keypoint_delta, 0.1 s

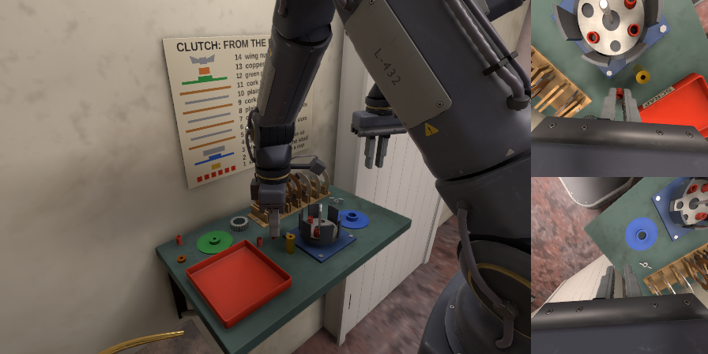R 247 275 632, 0 100 0, -99 0 -14, 15. L 5 370 515, 0 100 0, -11 0 -99, 10. Base. Camera 408, -2 43 90, 100 4 0

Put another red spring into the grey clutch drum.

L517468501502500510498500490 B500500500
